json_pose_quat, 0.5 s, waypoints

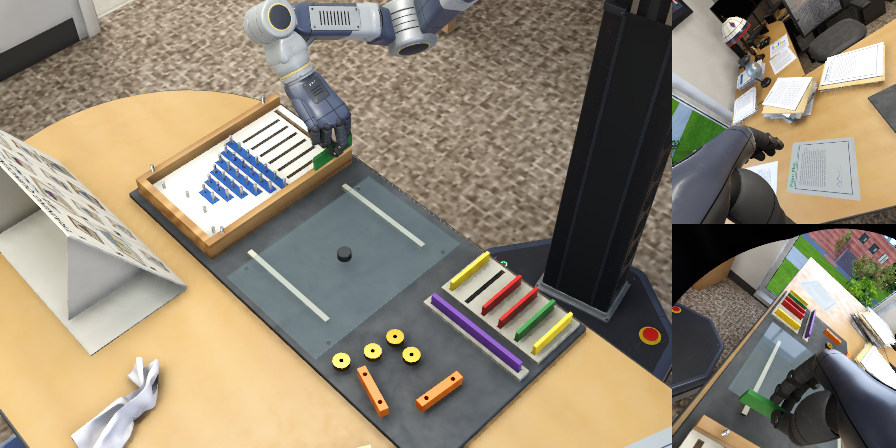R 308 -378 123, 0 4 -100, 21 98 4, 1, tips 14 39 124, 23 54 126, 6 55 125, -10 42 56, -22 42 51. L 371 334 413, 0 0 -100, -100 0 0, 96, tips 15 12 123, 21 -106 124, 4 -106 125, -13 -107 122, -28 -104 102. Base. Camera 1179 297 1189, -52 -40 -76, -58 82 -4
{"right": {"position": [0.308, -0.378, 0.123], "rotation": [0.000, 0.106, 0.994, 0.019], "gripper": 0.001, "thumb": [0.014, 0.039, 0.124], "index": [0.023, 0.054, 0.126], "middle": [0.006, 0.055, 0.125], "ring": [-0.010, 0.042, 0.056], "little": [-0.022, 0.042, 0.051]}, "left": {"position": [0.371, 0.334, 0.413], "rotation": [0.002, 0.707, -0.707, 0.000], "gripper": 0.096, "thumb": [0.015, 0.012, 0.123], "index": [0.021, -0.106, 0.124], "middle": [0.004, -0.106, 0.125], "ring": [-0.013, -0.107, 0.122], "little": [-0.028, -0.104, 0.102]}, "base": [0.000, 0.000, 0.000]}

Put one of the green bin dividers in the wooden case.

{"right": {"position": [0.286, -0.524, 0.103], "rotation": [0.001, 0.106, 0.994, 0.016], "gripper": 0.000, "thumb": [0.016, 0.053, 0.119], "index": [0.022, 0.046, 0.123], "middle": [0.005, 0.049, 0.122], "little": [-0.021, 0.041, 0.051]}, "left": {"position": [0.371, 0.333, 0.413]}}
